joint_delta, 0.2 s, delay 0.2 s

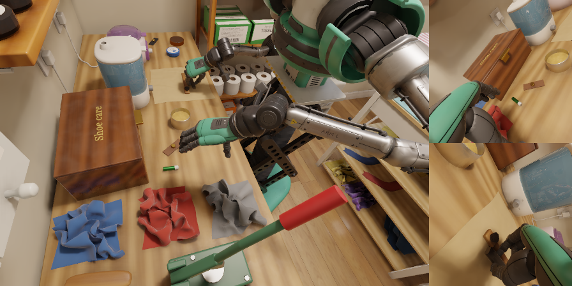R joints -17 15 -21 132 -27 -80 11, 349 -202 28, 4 -42 -91, 100 9 0, 6, tips 16 33 124, 16 62 126, 7 45 63, -11 43 56, -22 42 51. L joints 138 100 -148 135 63 -45 20, 390 260 156, 8 -4 -100, -90 42 -9, 96, tips 15 12 123, 21 -106 124, 4 -106 125, -13 -107 122, -28 -104 102. Torso joints 340. Base. Camera 492 596 614, -21 -59 -78, -97 22 10

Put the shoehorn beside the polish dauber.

R495501499486498515508494t500510497i501490497m500500500r500500500l500500500 L500500500501499500500500t500500500m500500500 B500500500
